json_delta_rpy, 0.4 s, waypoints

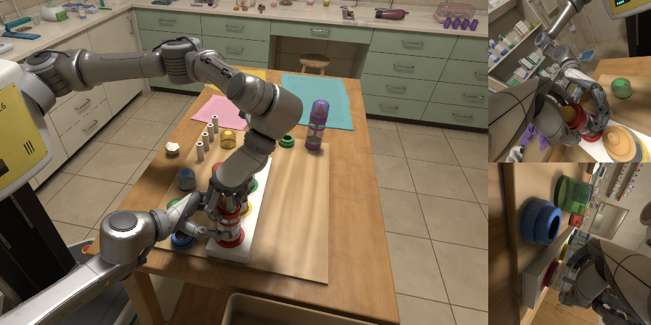R 686 58 939, 90 27 -34, -29 96 0, 47, tips 13 18 134, 24 81 135, 6 82 135, -11 81 131. L 693 58 1005, 0 1 -100, 48 88 1, 58, tips 13 -14 134, 26 -88 135, 7 -88 135, -11 -45 66. Base. Camera 858 -358 1499, -24 73 -64, 94 33 2

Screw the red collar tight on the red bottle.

{"right": {"position": {"x": -0.4, "y": 1.1, "z": 0.4}, "rotation": {"roll": 0.0, "pitch": -0.1, "yaw": 0.0}, "grip": 0.31, "thumb": {"thumb_x": -2.0, "thumb_y": 24.1, "thumb_z": -5.0}, "index": {"index_x": -1.1, "index_y": -12.9, "index_z": -2.7}, "middle": {"middle_x": -0.2, "middle_y": -8.0, "middle_z": -2.0}, "ring": {"ring_x": -0.3, "ring_y": -3.4, "ring_z": -0.9}}, "left": {"position": {"x": -1.3, "y": 1.6, "z": 1.2}, "rotation": {"roll": -0.1, "pitch": -0.1, "yaw": 46.9}, "thumb": {"thumb_x": 0.3, "thumb_y": -0.1, "thumb_z": 0.0}, "index": {"index_x": 0.0, "index_y": -0.2, "index_z": 0.0}, "middle": {"middle_x": 0.0, "middle_y": 1.0, "middle_z": -0.2}, "ring": {"ring_x": 0.0, "ring_y": 1.2, "ring_z": 4.3}}}
